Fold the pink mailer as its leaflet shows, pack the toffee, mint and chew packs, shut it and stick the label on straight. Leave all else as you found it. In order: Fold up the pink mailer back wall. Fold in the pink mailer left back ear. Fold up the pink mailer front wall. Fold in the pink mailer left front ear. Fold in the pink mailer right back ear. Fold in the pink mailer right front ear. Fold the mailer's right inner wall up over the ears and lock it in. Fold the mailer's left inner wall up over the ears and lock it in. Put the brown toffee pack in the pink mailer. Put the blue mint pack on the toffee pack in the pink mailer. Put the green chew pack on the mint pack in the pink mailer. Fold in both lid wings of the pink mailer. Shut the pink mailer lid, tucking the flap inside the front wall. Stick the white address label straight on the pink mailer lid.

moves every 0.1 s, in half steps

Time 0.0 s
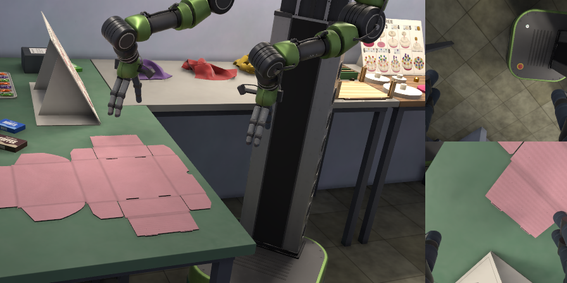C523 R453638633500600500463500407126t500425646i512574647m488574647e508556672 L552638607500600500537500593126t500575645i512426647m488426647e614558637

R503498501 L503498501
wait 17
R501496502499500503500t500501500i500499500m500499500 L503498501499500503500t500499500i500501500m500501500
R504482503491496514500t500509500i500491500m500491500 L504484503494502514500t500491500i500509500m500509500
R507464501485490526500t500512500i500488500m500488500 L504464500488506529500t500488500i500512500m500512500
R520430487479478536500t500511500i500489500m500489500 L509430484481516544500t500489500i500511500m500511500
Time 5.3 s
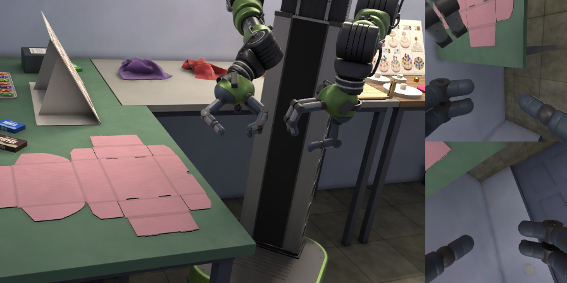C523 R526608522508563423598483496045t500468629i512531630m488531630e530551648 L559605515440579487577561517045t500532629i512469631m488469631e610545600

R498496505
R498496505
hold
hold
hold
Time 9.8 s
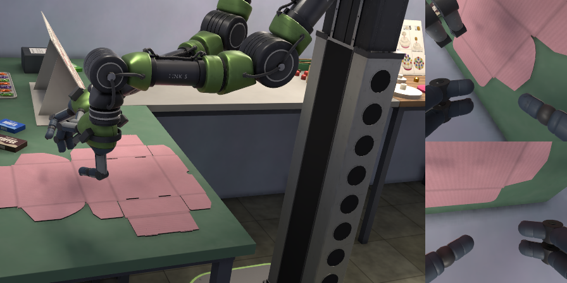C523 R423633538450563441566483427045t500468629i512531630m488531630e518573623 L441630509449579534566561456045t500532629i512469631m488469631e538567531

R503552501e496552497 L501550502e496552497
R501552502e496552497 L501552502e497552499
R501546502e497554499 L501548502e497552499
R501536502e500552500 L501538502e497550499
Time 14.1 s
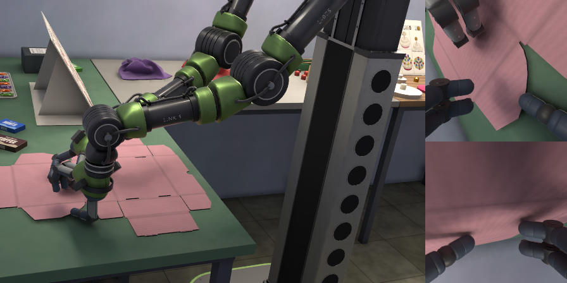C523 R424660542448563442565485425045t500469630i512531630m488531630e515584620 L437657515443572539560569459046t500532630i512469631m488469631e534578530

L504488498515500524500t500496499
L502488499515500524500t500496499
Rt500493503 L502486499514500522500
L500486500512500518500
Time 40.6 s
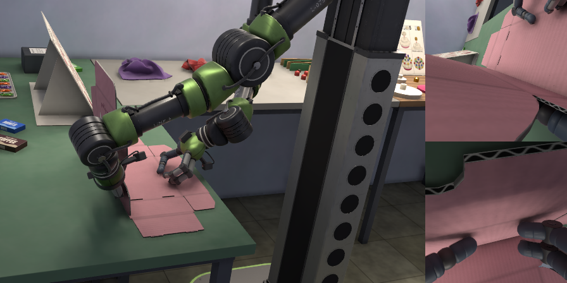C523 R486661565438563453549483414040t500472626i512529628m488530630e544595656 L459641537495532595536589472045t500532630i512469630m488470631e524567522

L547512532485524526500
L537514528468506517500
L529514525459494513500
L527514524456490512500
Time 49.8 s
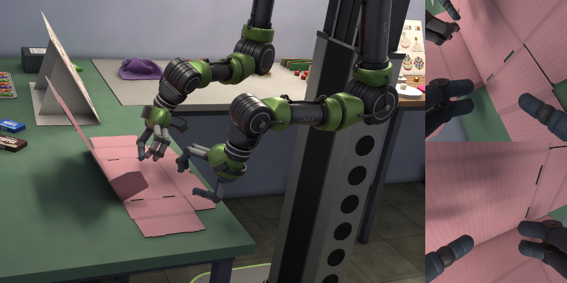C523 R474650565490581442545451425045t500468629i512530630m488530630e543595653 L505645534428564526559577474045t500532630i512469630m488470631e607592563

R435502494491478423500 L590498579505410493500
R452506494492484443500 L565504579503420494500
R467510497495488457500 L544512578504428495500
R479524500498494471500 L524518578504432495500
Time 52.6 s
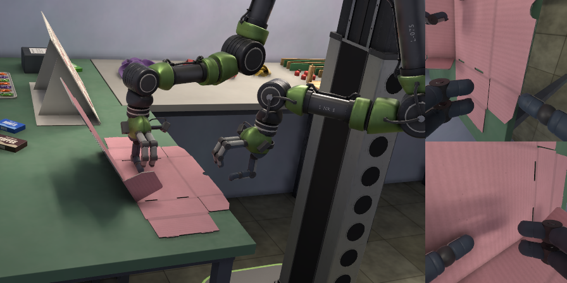C523 R477657565526575439531434432046t500467630i512530630m488530630e535592639 L527649559433569471563573528045t500532630i512469630m488470631e630587537

hold
Rt500493502
Rt500492502
hold
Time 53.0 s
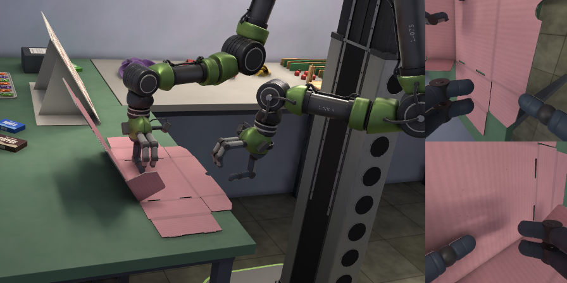C523 R476658565527575439530434431043t500471629i512530630m488530630e534592639 L524650559434569471564572528045t500532630i512469630m488470631e630588537

hold
Rt500488503
R504510500499500498500t500489503
hold
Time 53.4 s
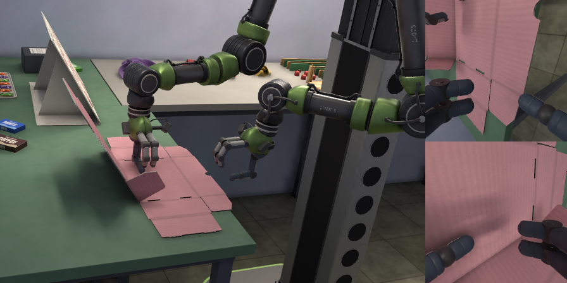C523 R476657565526575439531434432045t500468629i512530630m488530630e534592639 L525649559434569471563572528045t500532630i512469630m488470631e630588537

hold
hold
R500502500500500500500t500489503 L502526504492502515500
R500506500 L502550508487504530500
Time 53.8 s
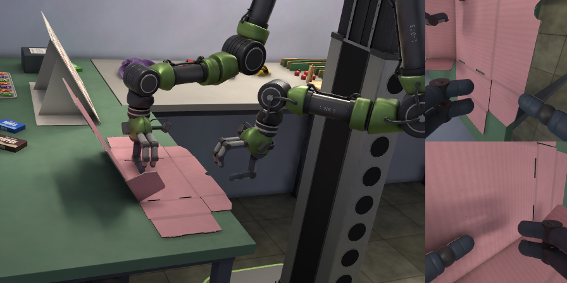C523 R476657565526575440531434431045t500468629i512530630m488530630e534592638 L525650559433568470562574527045t500532630i512469630m488470631e630587537

R501510502 L499566507486506533500
R501514502t500490503 L492560502490504528500
L476542493493502520500
Rt500490503 L461520487494502514500
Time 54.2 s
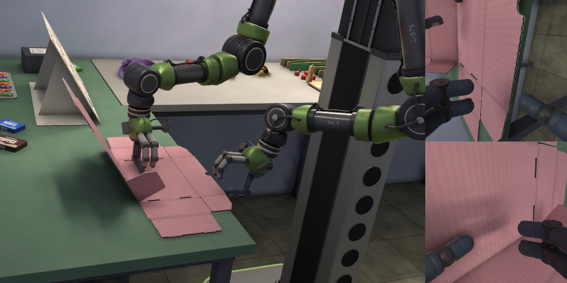C523 R476657565526576440531435431045t500468629i512530630m488530630e534592638 L524660559422553467549585520045t500532630i512469630m488470631e628587532

L465494489
L477472492
L483452493
L476438490t500499499
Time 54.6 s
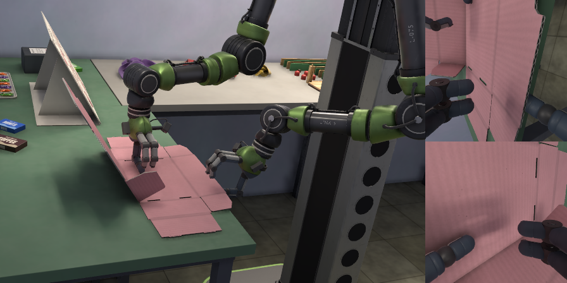C523 R476657565526576440531435431044t500469629i512530630m488530630e534592638 L519657557420550467546587519047t500533630i512469630m488470631e628588535

L464432488
Rt500488504 L452430483
L434438483t500495499
L421450483
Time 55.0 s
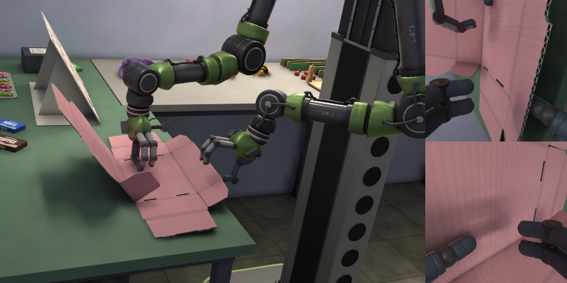C523 R475657564525576440531435431042t500471628i512530630m488530630e534591638 L513647555420550467547586519049t500535630i512469630m488470631e628588539

Rt500485504 L410470485504498495500t500493498
Rt500485504 L406490485507498487500
Rt500485504 L411510482509498479500t500493499
Rt500486504 L418526478511500474500
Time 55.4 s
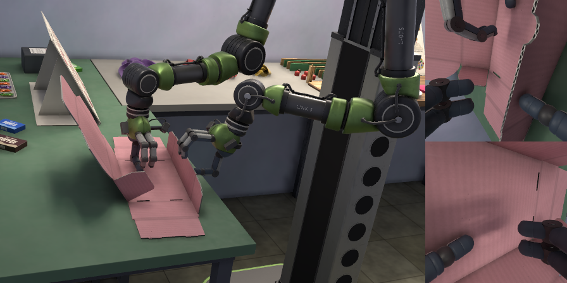C523 R475657564525576440532435431045t500468629i512530630m488530630e534591638 L499644552424556468552583521045t500531629i512469630m488470631e616593547

L432538480512500471500t500496500
Rt500487504 L447546481512500471500
L460546485511500474500
L474542489509500479500t500501501
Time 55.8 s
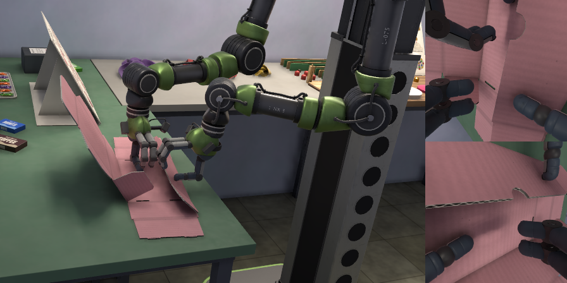C523 R475657564525576440532435431046t500468630i512530630m488530630e534591638 L490651549434570473565572526038t500525626i512469630m488470631e601595551

L482530492t500505503
L488518495t500509506
L500496500497498506500t500512507
Rt500489503 L517472507492498518500t500514508
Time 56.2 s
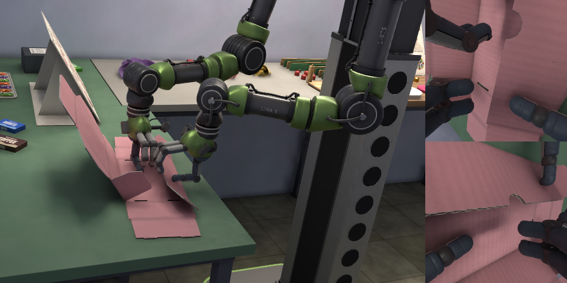C523 R475657564525576440532435431046t500467630i512530630m488530630e534591638 L489652549437573475568568528036t500523625i512469630m488470631e598595551

L538458516488500524500t500515508
L558452523487500527500t500513506
L572458529489500526500t500508503
Rt500488503 L581472534492500523500
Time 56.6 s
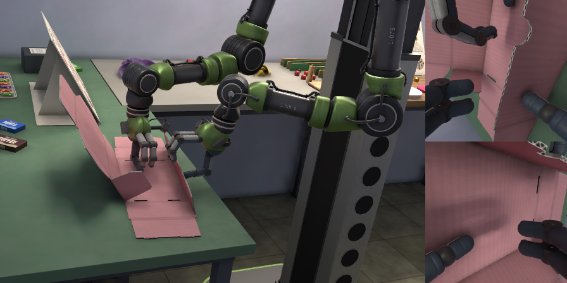C523 R475657565525576440531435431045t500468630i512530630m488530630e534592638 L497645552428563470558578523051t500538633i512469630m488470631e611594549

L585496536495500516500t500500499
L582512535497500511500t500494497
L561516524t500493497
hold
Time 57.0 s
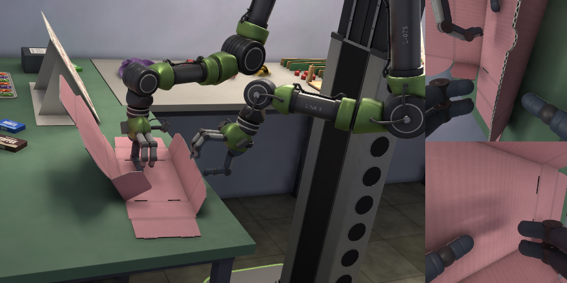C523 R475657564525576440532435431045t500468630i512530630m488530630e534592638 L510645557424556468552583522048t500534631i512469630m488470631e624590541

hold
Rt500489503
hold
hold
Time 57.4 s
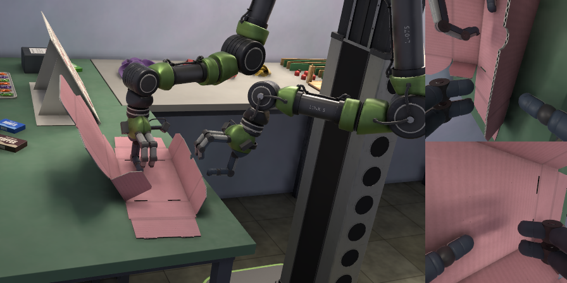C523 R475657564525576440531435431045t500468630i512530630m488530630e534592638 L511645557423556469551583522045t500532630i512469630m488470631e625590540

L503500496500516500500
L505500493500536500500
Rt500489503 L507498487499560498500
L507496483499578498500
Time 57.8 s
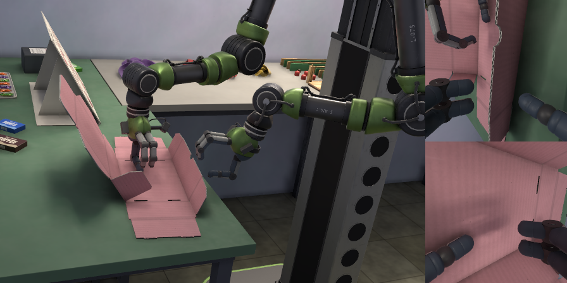C523 R475657564525576440531435431045t500468630i512530630m488530630e534592638 L512646556419557486556582509045t500532630i512469630m488470631e629588543

L507496480499588498500
L507496480500592500500
L506498474500596500500
L504504466498598501500
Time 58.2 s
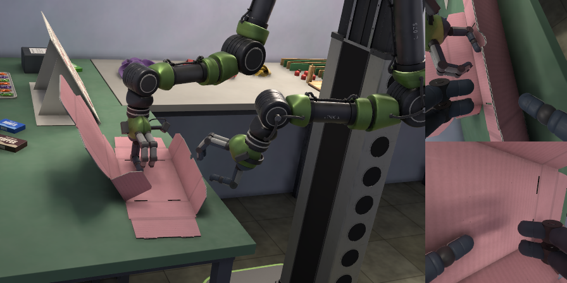C523 R475657564525576440532435431045t500468630i512530630m488530630e534592638 L513645554421557523555582484045t500532630i512469630m488470631e631588557

L505512450497600499500
Rt500490503 L509522432497602499500
L509526423499598498500
L510526425499590498500
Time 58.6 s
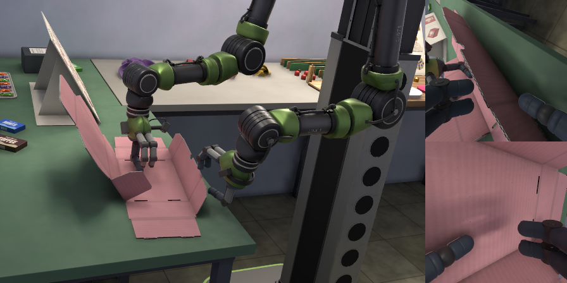C523 R475657564525576440531435431045t500468629i512530630m488530630e534592638 L514649543450558565535582454045t500532630i512469630m488470631e612593561

L493516436497572499500
L467498452497550499500
L445484468497532499500
L432476487499524498500
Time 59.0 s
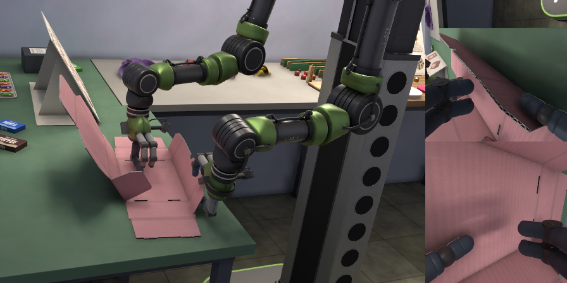C523 R475657564525576440531435431045t500468629i512530630m488530630e534592638 L509649536471558576520581445045t500532630i512469630m488470631e595595551

L428478505499520498500
L429482520497520499500t500499499
L437490534498520501500
L444496548498520501500
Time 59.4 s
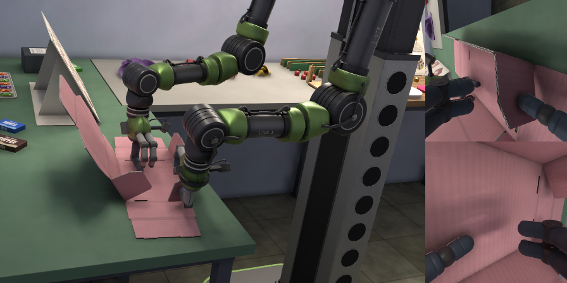C523 R475657564525576440531435431045t500468629i512530630m488530630e534592638 L498647539481559579514581443045t500532629i512469630m488470631e584594545

L457506559500518500500
L468512567500518500500
L483518570498516501500
L498522572496514500500
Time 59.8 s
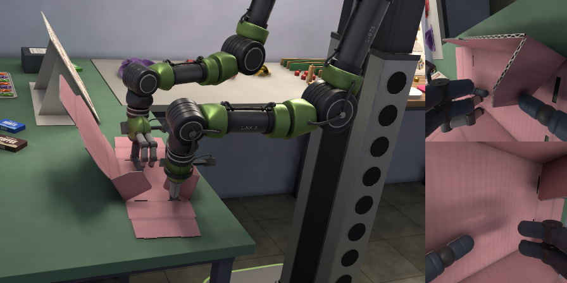C523 R475657564525576440531435431045t500468629i512530630m488530630e534592638 L493648550489559580508580441045t500531629i512469630m488470631e579593545

L514526568491510500500
L523524560488504499500t500500501
L528520548490502498500
L531518538490500498500
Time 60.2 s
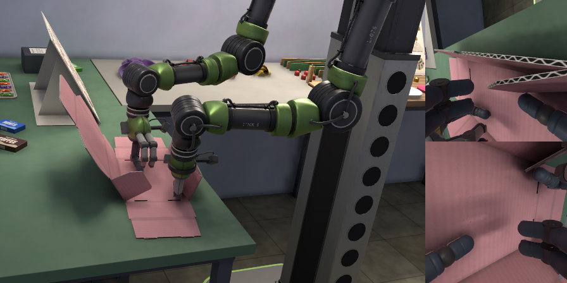C523 R475657565525576440531435431045t500468629i512530630m488530630e534592638 L496653559492564576506577436045t500531630i512469630m488470631e583594548

L518508517496500500500
L494494492500500500500
L472480461505498502500
L465474435509496500500
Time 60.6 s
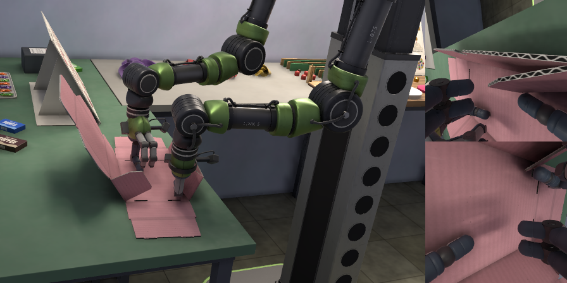C523 R475657565525576440532435431045t500468629i512530630m488530630e534592638 L495652557491564576506577436045t500531630i512469630m488470631e583594548

L482472412509494500500
Rt500489504 L511468397
L525472407
L522482440
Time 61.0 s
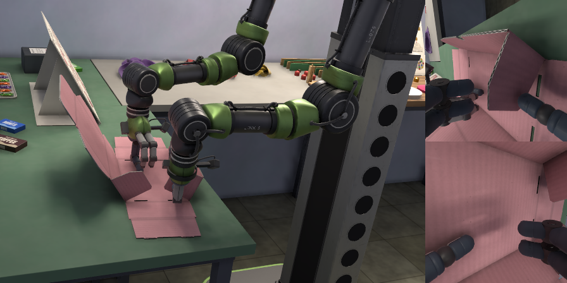C523 R475657565525576440531435431045t500469629i512530630m488530630e534592638 L495647543490561578508579439045t500531630i512469630m488470631e579593544

hold
hold
hold
hold
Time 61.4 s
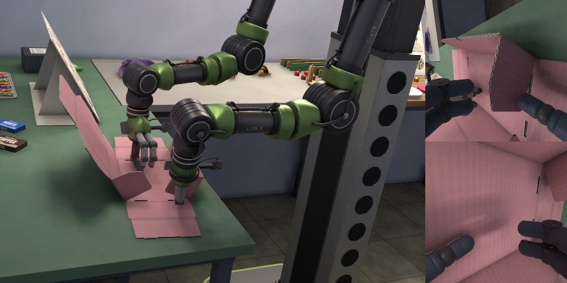C523 R475657565525576440531435431045t500469630i512530630m488530630e534592638 L497646540490561578508579439045t500531630i512469630m488470631e579593544

hold
R501490502498514496500 L490472490496498502500
R491470509496524497500 L479444482492496502500
R482456543492524502500 L462424493476486506500
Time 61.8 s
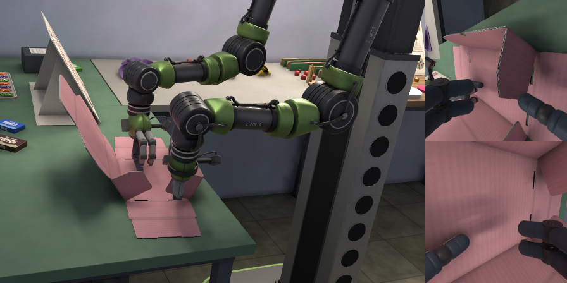C523 R474655565521575438526434429053t500460633i512530630m488530630e535592639 L495641538488564576509577437045t500531630i512469630m488470631e578593543

R474450582487514509500t500495500 L455420522463478506500
R476460617481498515500t500507497 L454436566459480508500
R480474636478486519500t500509497 L455458601464486508500
R482486644478480519500t500508497 L459486622470492507500
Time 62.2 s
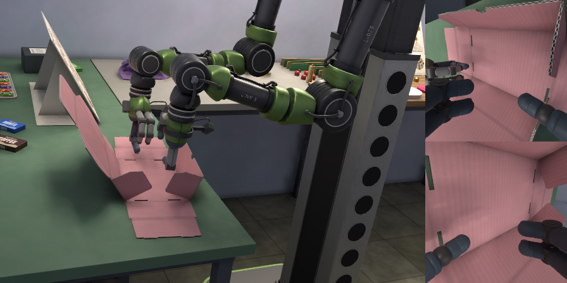C523 R470649581516571431530430435049t500464631i512530630m488530630e543594648 L487633546479577561513564424045t500531630i512469630m488470631e579594547

R477492644477478521500 L460510621475496504500
R466498636476476522500t500502499 L471552590491498496500
R451502619472472529500 L481590553508500489500
R424510579463466538500t500501500 L491608521519502485500
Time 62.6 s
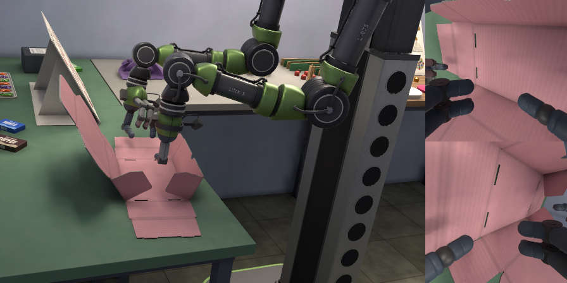C523 R463648605518561423550426454045t500468629i512530630m488530630e548595653 L481641562480581555515558420045t500531630i512469630m488470631e577593551

R404518538457462548500 L497606504519502485500
R401520510457466548500 L500586500513500491500
R411518500464472542500 L504570498
R443510499477482528500 L503552501
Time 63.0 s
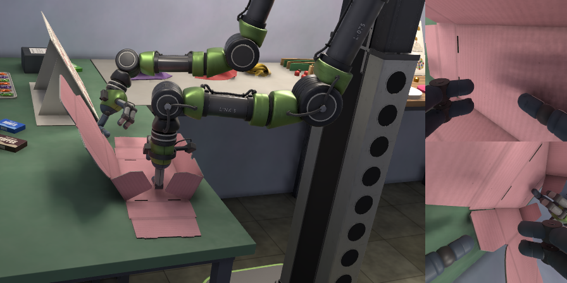C523 R448651607521546414573434483045t500468629i512530630m488530630e535593653 L481656563485578561518563424045t500531630i512469630m488470631e572592550

R472504499489492517500 L504540500500500500500
L504526500
Lt500503501
Lt500506502
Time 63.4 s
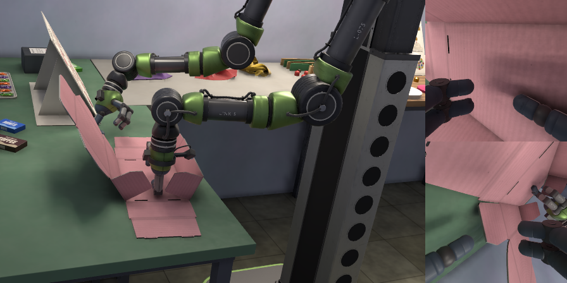C523 R446651607521545413577438486045t500468629i512530630m488530630e531592654 L481659562484578560518562424039t500526627i512469630m488470631e572592549

Lt500508503
Lt500510504
Lt500511505
Lt500512505
Lt500513506
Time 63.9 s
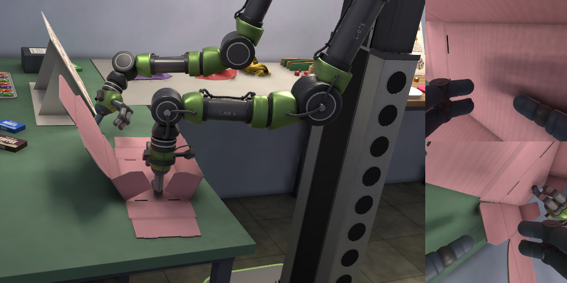C523 R445651607521545413577438486045t500468629i512530630m488530630e531592654 L481659562484579560518562424039t500526626i512469630m488470631e572592549

R503500496 Lt500515506
L504510503t500516506
R503500496 Lt500516506
Lt500517506
Lt500518506
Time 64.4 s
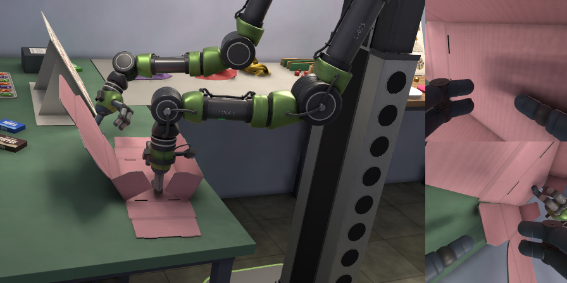C523 R446651607521545413577438486045t500468629i512530630m488530630e531592654 L481659562484579560519562423041t500528628i512469630m488470631e571592550

Lt500519506
Lt500519506
R502502487 Lt500520506
R507506467499498498500 Lt500520506
R512512446 Lt500521505
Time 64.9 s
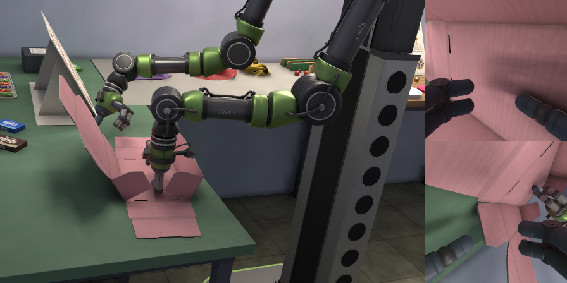C523 R446652605521545413577437486045t500468629i512530630m488530630e531592653 L481658563484579559519561423042t500529629i512469630m488470631e571592550

R515514435499498498500 Lt500521505
R521504446502502492500 Lt500522505
R532486471509508484500 Lt500522505
R540468490515518474500 Lt500523505
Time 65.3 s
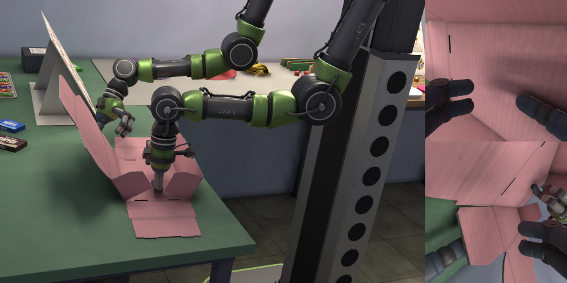C523 R449653597522545413574434485045t500468629i512530630m488530630e532593651 L481658563484579559519561423042t500529629i512469630m488470631e571592550

R551458493519526467500
R555458484521532464500 Lt500524505
R556466470520534462500 Lt500524505
R552476456520534462500t500501500
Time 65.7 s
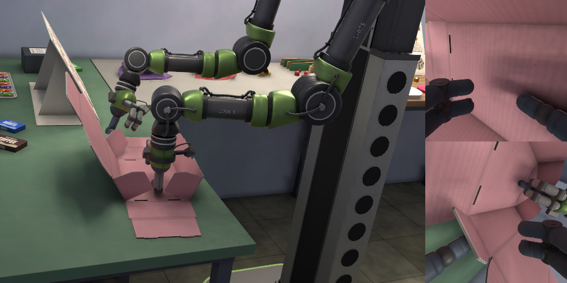C523 R458646595517551416556424466046t500467630i512530630m488530630e542594651 L481658563484579559519561423043t500530629i512469630m488470631e571592550

R547486443518534465500
R537498433518532470500 Lt500524504
R529510428516530475500t500502500 Lt500525504
R517518425515526481500
